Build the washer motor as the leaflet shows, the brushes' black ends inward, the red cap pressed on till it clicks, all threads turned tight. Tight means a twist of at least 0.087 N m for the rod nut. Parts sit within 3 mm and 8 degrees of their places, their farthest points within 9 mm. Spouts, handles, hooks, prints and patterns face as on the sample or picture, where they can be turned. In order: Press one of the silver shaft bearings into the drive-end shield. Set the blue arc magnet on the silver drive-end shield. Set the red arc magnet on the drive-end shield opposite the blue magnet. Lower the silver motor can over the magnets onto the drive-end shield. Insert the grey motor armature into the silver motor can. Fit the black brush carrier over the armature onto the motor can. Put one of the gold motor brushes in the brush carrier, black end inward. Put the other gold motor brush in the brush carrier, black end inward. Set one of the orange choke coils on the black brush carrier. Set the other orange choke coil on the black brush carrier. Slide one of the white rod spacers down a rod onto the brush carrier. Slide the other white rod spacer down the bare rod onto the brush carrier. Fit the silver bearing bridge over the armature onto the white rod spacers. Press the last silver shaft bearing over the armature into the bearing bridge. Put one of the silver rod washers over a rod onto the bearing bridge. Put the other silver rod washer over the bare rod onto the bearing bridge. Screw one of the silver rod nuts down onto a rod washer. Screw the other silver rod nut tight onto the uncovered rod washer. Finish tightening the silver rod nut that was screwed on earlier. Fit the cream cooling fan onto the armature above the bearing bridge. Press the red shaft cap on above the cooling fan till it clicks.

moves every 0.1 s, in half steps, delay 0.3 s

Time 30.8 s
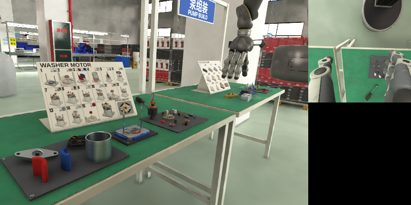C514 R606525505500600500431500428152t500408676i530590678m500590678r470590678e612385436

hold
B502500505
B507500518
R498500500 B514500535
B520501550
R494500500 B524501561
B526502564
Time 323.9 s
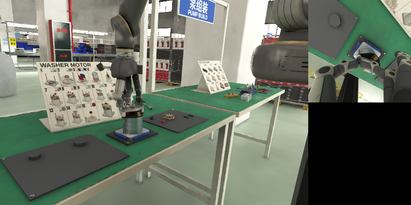C514 R475553437500600500520500598004t500484658i530606671m500511660r470608670e520409390

R500500500500460500500t500501500i500514490r500511491
R500500500500426500500i500512491r500511491
R500500500500406500500i500508494r500505496
R498500500500396500500i500504496r500507494
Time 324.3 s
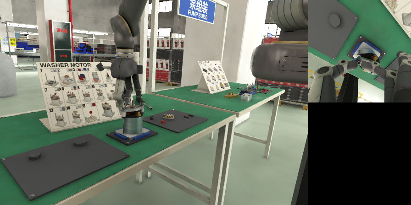C514 R475553437500600500518500598008t500482658i530611667m500514660r470612667e520409390

R498500498498394500500i500502498r500505496e512488541
R500500500498394500500r500503497
R500500500500394500500
R500498500500394500500t500504500m500496500
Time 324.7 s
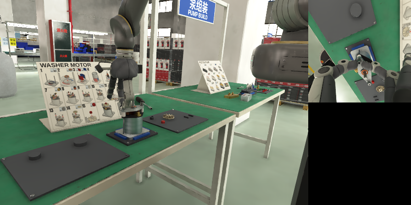C514 R475553437500600501453499588008t500483658i530623658m500515660r470621660e523406399

R500500498500396498500t500505500m500495500r500503497
R500500498500404500500t500505500m500495500
R500500500500434500500t500500499m500499499
R500502500500474500500t500502497i500498502m500496497r500502498
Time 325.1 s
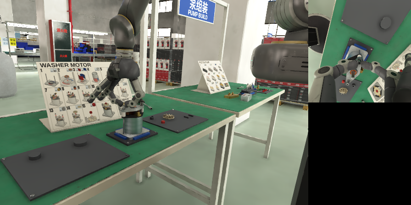C514 R475553437500600500403500525007t500484658i530624657m500514660r470621660e526404408

R500502500500526500500t500502497i500494505m500495496r500499500
R500500500500572500500t500503498i500493506m500494497r500498502
R500500500500596500500t500504498i500492506r500497502
R500500502500604500500i500492506m500493497r500498502
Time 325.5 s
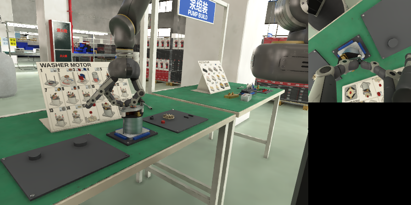C514 R475553436500600501403500475003t500486658i530624657m500512660r470621660e528403414

R502500502500606500500t500505497i500492506r500497502
R502500502500606500500t500506497i500492505m500492496r500498501
R502500502500606500500i500492505m500491496r500497502
R502500502500606502500i500492505m500491495r500494504e485514449
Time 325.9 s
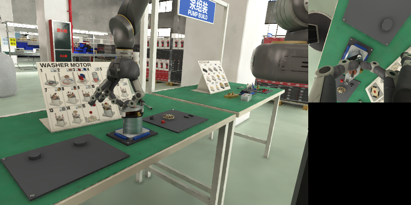C514 R475553437500600500408500540003t500485658i530615664m500512660r470614666e525404407

R502500502502604500500i500492505r500492505
R502500500502596500500t500505497i500495503m500493496r500495503
R500502502500566500500t500502499i500501499m500498499r500502499
R500500502500528500500t500499500i500505497m500501500r500506496
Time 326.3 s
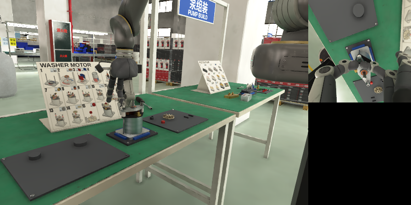C514 R475553437500600500467500594002t500485658i530606670m500511660r470611668e522407397

R500500502500474500500t500498500m500502500
R500502502500428500500t500497500m500503500
R500500502500404500500
R500500500500396500500
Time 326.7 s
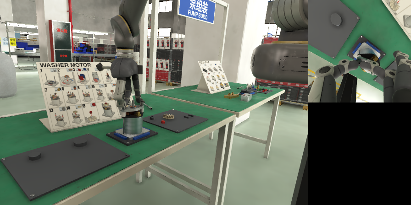C514 R475553437500600500517500599003t500485658i530604672m500511660r470609669e520409390

R498500498500394500500
R498500498500392500500t500501500i500508495m500501500r500505496
R500500498500394500500i500513491r500509493
R500498500500396500500t500506499i500517487m500496500r500512490
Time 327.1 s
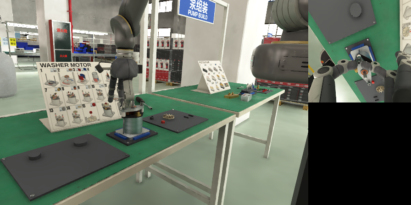C514 R475553437500600500453500588008t500482658i530606670m500514660r470612667e523406398

R500498500500396498500m500495500
R500500500500404498500t500505500m500495500
R500502498500434500500t500500499m500498499
R500502498500472500500t500502498i500498502m500495497r500498502
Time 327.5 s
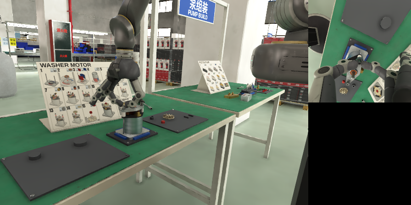C514 R475553437500600501403499526007t500484658i530618663m500514660r470619661e526404408

R500502498500526500500t500504496i500493506m500492495r500494505
R500502500498572500500t500504497m500493496r500493506
R502500500498596500500t500505497i500492506m500492496r500492506
R502500502500604500500t500506497i500492506m500492496r500492506
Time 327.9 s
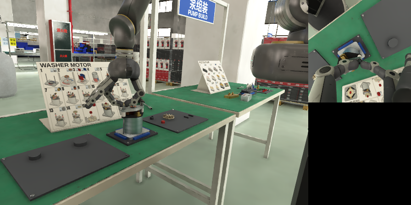C514 R475553436500600501403500475003t500485658i530624657m500512660r470624657e528403414

R502500502502606500500i500492506m500491496r500492506e483508449
R502500502500606500500i500492505m500491495r500492505
R502500502500606500500i500492505r500492505
R502500502500606500500i500492505r500492505
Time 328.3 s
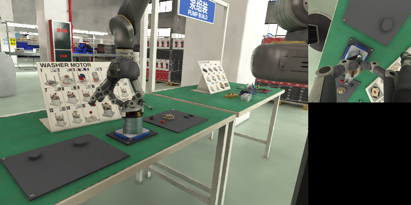C514 R475553437500600500408500540003t500485658i530615665m500511660r470615664e525404407

R502500502502604500500i500492505r500492505
R502500502502596500500t500505497i500495503m500493496r500495503
R502500502500566500500t500502499i500501499m500498499r500501499
R500500502500528500500t500499500i500505497m500501500r500505497
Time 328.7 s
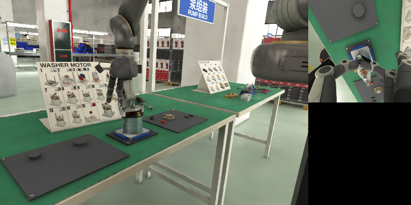C514 R475553437500600500467500594003t500486658i530606671m500511660r470606670e522407397

R500500502500474500500t500498500m500502500
R500502502502428500500t500498500m500503500e507490526
R500500502500404500500t500498500
R500500500500396500500
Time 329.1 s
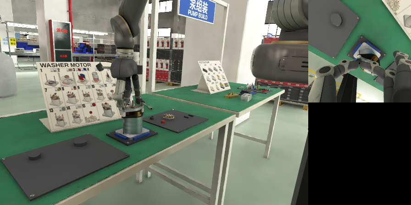C514 R475553437500600500517500599003t500485658i530603672m500511660r470604672e520409391

R498500500500394500500
R498500498500394500500i500508495r500508495
R498500498500392500500i500513491r500513491
R500498498500394498500t500505500i500517487m500496500r500517487
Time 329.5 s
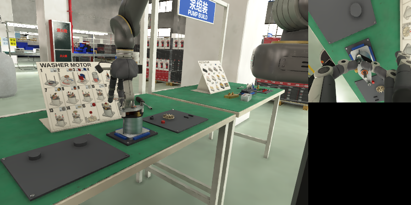C514 R475553437500600501453500588008t500483658i530606671m500514660r470606670e523406399

R502498500500396498500m500495500
R500500500500404500500t500505500r500507494
R500502500498434500500t500500499m500499499e507500522
R500502500498472500500t500502497i500499501m500495497r500499502
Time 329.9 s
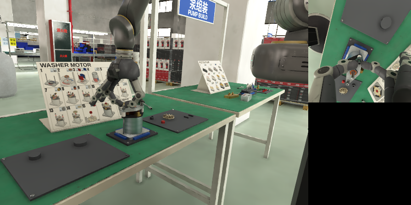C514 R475553437500600501403500526007t500483658i530617663m500514660r470618663e526404408

R500502498500526500500t500504496i500493506m500492495r500494505
R500500500500572500500t500504497m500493496r500493506
R502500500500596500500i500492506r500492506
R502500500500604500500t500505497i500492506m500492496r500492506
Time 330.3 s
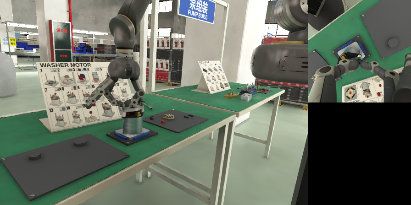C514 R475553437500600500403500475003t500485658i530624657m500512660r470624657e528404414

R502500500500608500500t500506497i500492506m500491496r500492506
R500500500500608500500i500492505m500491495r500492505
R500500500500606500500i500492505r500492505
R500500502500604500500i500492505r500492505
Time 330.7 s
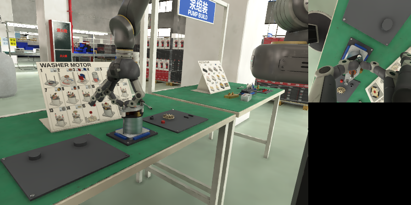C514 R475553437500600500408500540003t500485658i530615665m500512660r470616664e525404406

R502500502500604500500i500492505r500492505
R502500502502596500500t500505497i500495503m500493496r500495503
R500500502502566500500t500502499i500501499m500498499r500501499
R500500502500534500500t500499500i500505497m500501500r500505497
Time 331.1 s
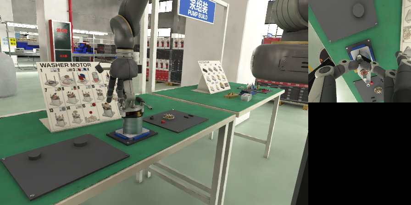C514 R475553437500600500467500594003t500485658i530606671m500511660r470606670e522407397

R500500502500514500500t500498500m500503500
Rt500498500
Rm500502500
Rt500499500
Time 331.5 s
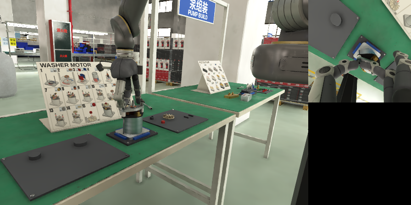C514 R475553437500600500519500598003t500485658i530603672m500511660r470604672e520409390

R500500500500492500500i500509494r500509494
R500500500500460500500i500514490r500513491
R500500500500426500500i500514490m500501500r500514490
R500500500500406500500i500511492r500510492
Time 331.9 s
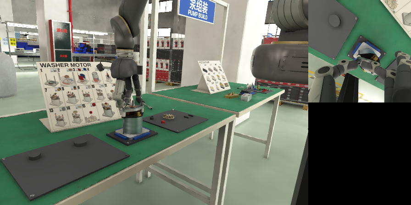C514 R475553437500600500520500598007t500483658i530606671m500514660r470607670e520409390

R500500500500396500500i500506495r500506495
R498500498500394500500i500503497
R500500500500394500500i500502498r500502498e510492539
R500498500500394498500i500504497
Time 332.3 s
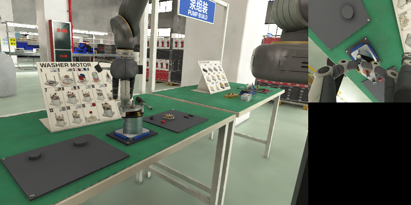C514 R475553437500600501472499596008t500483658i530621660m500514660r470621660e522407396

R500498498500394498500t500504500i500504497m500496500r500501499
R500500498500396500500t500505500m500495500
R500500500498404500500t500505500
R500500500498434500500t500500499m500499500
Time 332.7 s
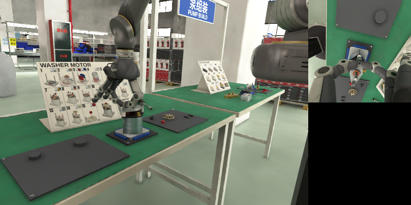C514 R475553437500600501411500545008t500483658i530622660m500515660r470624658e525405405

R500502500500472500500t500502498i500499500m500496497r500498502
R500502500500526500500t500504496i500496503m500493495r500494505
R500500500500572500500t500505497i500492506m500491495r500493506
R500500500500596500500t500505497i500492506r500492506
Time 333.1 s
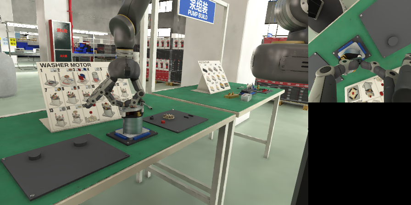C514 R475553436500600500403500478003t500486659i530624658m500512661r470625657e528403414

R500500502500604500500t500506497i500495504r500492506
R500500502500606500500i500498502m500491495r500492506
R502500502500606500500r500492505
R502500502500606500500i500499500r500492505
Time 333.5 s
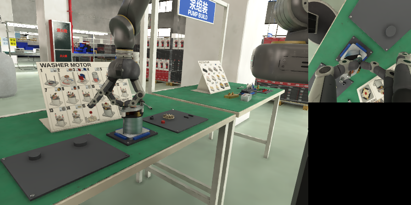C514 R475553436500600500402500520003t500486658i530612668m500512660r470618662e526404409

R502500502500606500500i500499501r500492505e483516447
R502500502502604500500i500497502r500492505
R502500502502596500500t500505497i500497502m500493496r500495503
R502500502500566500500t500502499i500499501m500498499r500501499
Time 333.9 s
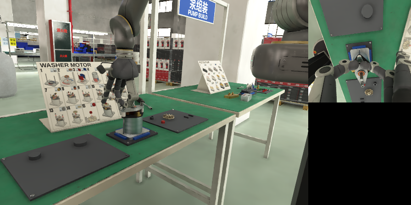C514 R475553437500600500448500585003t500486658i530609670m500512660r470608669e523406400

R500500502500528500500t500499500i500501499m500501500r500505497
R500500502500474500500t500498500m500502500
R500500502500428500500t500498500m500503500
R500500502500404500500t500498500m500502500
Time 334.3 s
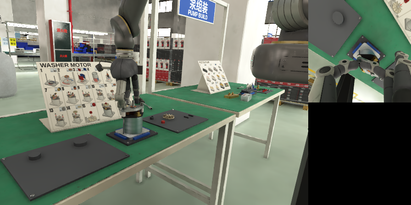C514 R475553436500600500514500599003t500486658i530606671m500512660r470602673e520409390

R500500500500396500500
R498500498500394500500
R498500498500394500500i500505497r500505497
R500500500500394500500i500511492r500511492
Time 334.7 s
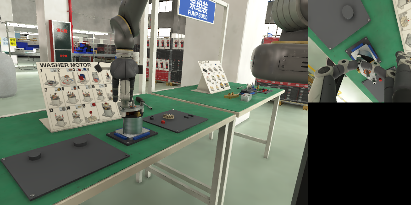C514 R475553437500600500472500596007t500483658i530607670m500514660r470607670e522407396

R500500500500394500500t500505500i500516487m500496501r500517487
R500500498500396500500m500495500
R500500498500404498500t500505500i500509492
R500500500500434498500t500501499m500498499r500503498
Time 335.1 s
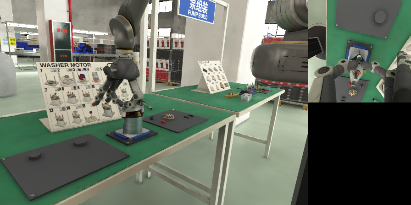C514 R475554437500600501411500545007t500483658i530613667m500514660r470611667e525405406

R500502500500472500500t500502497i500503497m500495496r500497503
R500502500500526500500i500500499r500494505
R502502500498572500500t500504498i500499501m500494497r500493506
R502500500500596500500t500504498i500499501m500493497r500492506
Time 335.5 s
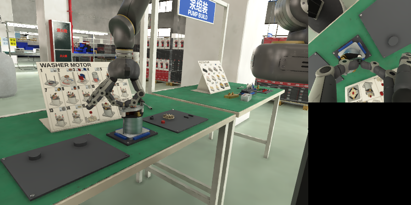C514 R475553436500600501402500478004t500485659i530620661m500512661r470625657e527404414

R502500500500604500500t500505498i500499501r500492506e485506451
R500500500500606500500t500505497i500497502m500491496r500492506
R500500502500606500500t500506497i500496503r500492505
R500500502502606500500i500496503m500490495r500492505
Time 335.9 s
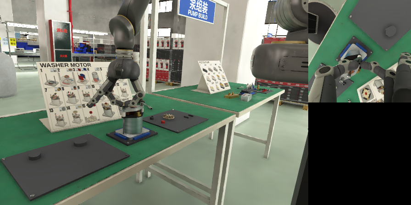C514 R475553437500600500402500521004t500485658i530617664m500512660r470618663e526404409

R502500502502606500500t500507496i500494504r500492505
R502502502500604502500m500490494r500492505
R502502502500596502500t500505497i500498502m500492496r500495503
R500500502500566500500t500502499i500503498m500497499r500501499
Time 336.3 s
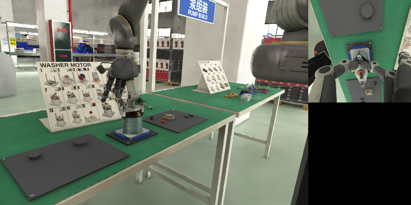C514 R475553437500600500448500586003t500485659i530613666m500512660r470608669e523406399

R500502502502534498500t500499500i500504497m500501500r500505497
R500502502502512500500t500498500m500503500
R500500502500502500500t500498500i500503498
Rt500498500
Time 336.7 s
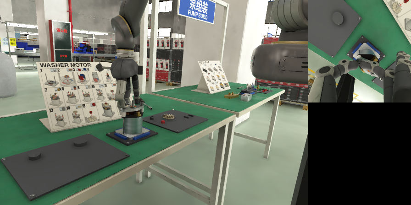C514 R475553437500600500514500599003t500485659i530611668m500512660r470601673e520409391

hold
R500500498500492500500
R500500498500460500500i500502498r500503498
R500500500500426500500i500506495r500510493
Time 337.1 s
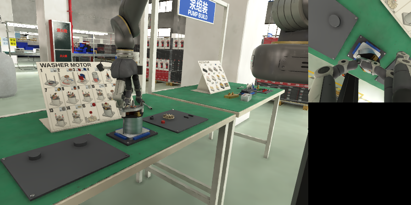C514 R475553437500600500520500598008t500483659i530611668m500514660r470606671e520410390

R500500500500406500500t500501500i500505496r500514490
R498500500500396500500i500507494r500513490
R498500500500394500500r500509493
R500500500500394500500r500506495
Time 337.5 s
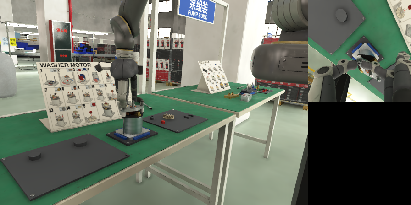C514 R475553437500600500490500600009t500482658i530612668m500514661r470609669e521408394

R500500500500394498500i500513489
R500498498500394498500t500505500i500511490m500495500r500502498e510494537
R500500498500396500500
R500500500500404500500t500505499m500494499
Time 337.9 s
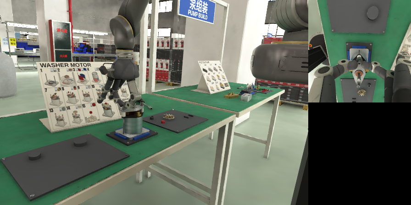C514 R475554437500600501421499562008t500483658i530613666m500514661r470623659e524405404

R500500500498434500500t500503498i500501499m500494497
R500502500498474500500i500499502m500494496r500497503
R500502500500526500500t500503497m500493496r500495504
R500502500500572500500t500504497i500495504m500493496r500494505
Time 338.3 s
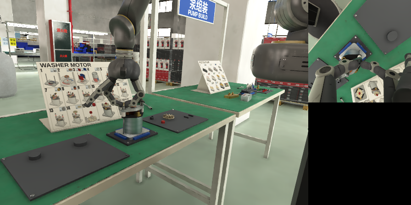C514 R475553436500600501401500487004t500485659i530623657m500512661r470624657e527403412

R500502500500596500500i500495504m500492496r500494505
R502502502500604500500t500505497i500496504m500492496r500495504
R502502502500606500500i500495504m500491496e483510451
R502502502500606500500t500506497i500494504m500491495r500496503
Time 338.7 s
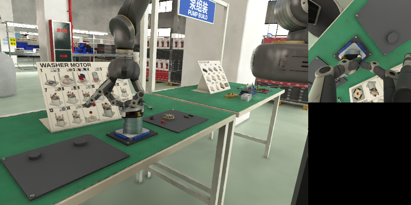C514 R475553436500600500400500501003t500485658i530622659m500512660r470620661e527404411

R502502502500606500500t500506496i500496503m500490494
R502502502500606500500t500507496i500497502m500489494r500497502
R502502502500604500500
R502500502502596500500t500506497i500498501m500491495
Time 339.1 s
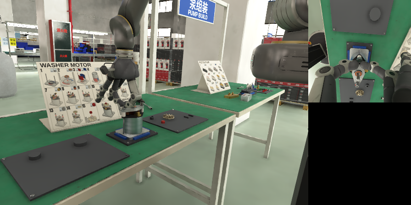C514 R475553437500600500432500573003t500485658i530616664m500511660r470615664e523405402

R502500502502566500500t500502499i500501500m500497499r500501500
R502502502500528500500t500499500m500501500r500502499
R500502502500476500500t500498500i500501499m500503500
R500502502500428500500t500497500i500500499
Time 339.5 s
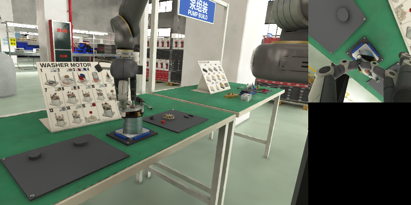C514 R475553437500600500504500600002t500485658i530613666m500511660r470612666e520409392

R500500500500402500500t500498500i500503498
R500500500500396500500i500504497
R498500500500394500500m500501500r500501499
R498498498500394498500i500509493r500505496
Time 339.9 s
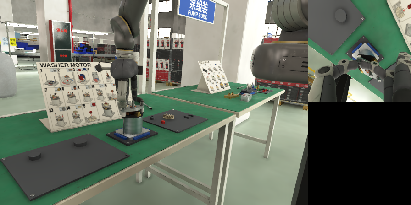C514 R475554437500600500491500600006t500484658i530612667m500513660r470614666e521408394

R500498498500394498500t500501500i500508494r500508494
R500500500500394500500t500505500i500510491m500496500r500509492e512494537
R500500500500396500500m500495500
R500500498500404500500t500505500m500495500
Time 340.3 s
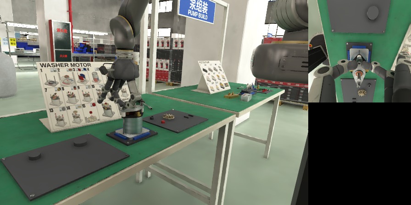C514 R475554437500600501422500562008t500483658i530614666m500514660r470615665e524405404

R500500500500434500500t500503498m500495497r500501499
R500502500498472500500i500498502r500498502
R500502500498526500500i500496503
R500502500500572500500i500496504m500495497r500496503
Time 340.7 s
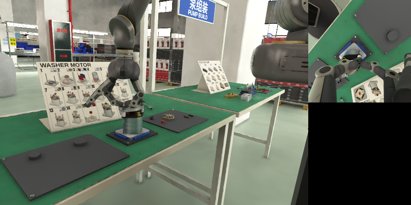C514 R475553436500600501401500488004t500485659i530623658m500512661r470624657e527404412

R500500500500596500500t500504498i500495504m500493497r500495504
R500500502500604500500t500505497i500495504r500495504
R502500502500606500500i500495504m500492496
R502500502500606500500t500506497i500496503m500491496r500496503
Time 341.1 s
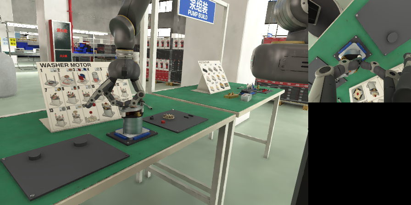C514 R475554436500600500400500501003t500485658i530621660m500512660r470622659e527404411

R502502502500606500500t500506496m500491495r500496503
R502500502500606500500t500507496i500497502m500490495r500496503
R502500502500604500500e483518447
R500500502502596500500i500497502m500488494r500497502
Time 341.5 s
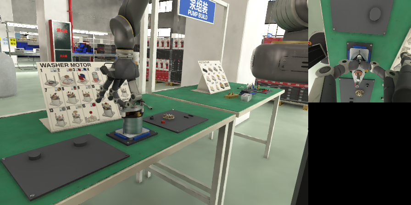C514 R475554437500600500432500573003t500486658i530616664m500512660r470617663e524405402

R500502502502566500500t500508495m500488493
R500502502500534500500
R500500502500514500500t500509494i500498502m500487492r500498502
hold
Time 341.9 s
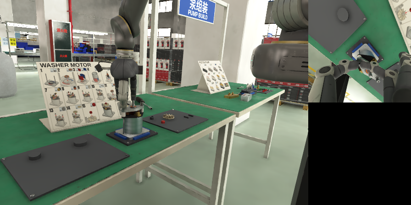C514 R475553437500600500504500600002t500485658i530613666m500511660r470613666e520409391

Rt500510494i500497502m500485491r500497502
hold
Rt500508495i500499500m500488493
Rt500503498i500502499m500496498r500501499
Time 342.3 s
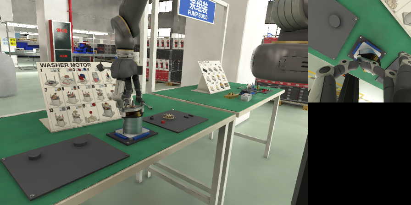C514 R475553437500600500521500598002t500485658i530611668m500511660r470611668e520410389

Rt500499500m500501500r500502499
Rt500498500m500502500
Rt500497500m500503500
Rm500503500
hold
Rt500500499i500506495r500507495
Ri500510492r500510492
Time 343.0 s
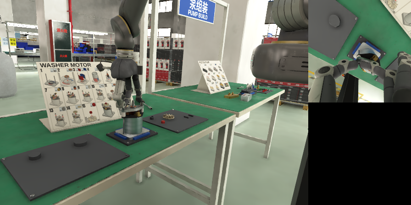C514 R475553437500600500520500598005t500484658i530611668m500512660r470611668e520410389

Ri500511491r500511491
Ri500508493r500508493
Ri500505496r500505496
Rr500503498
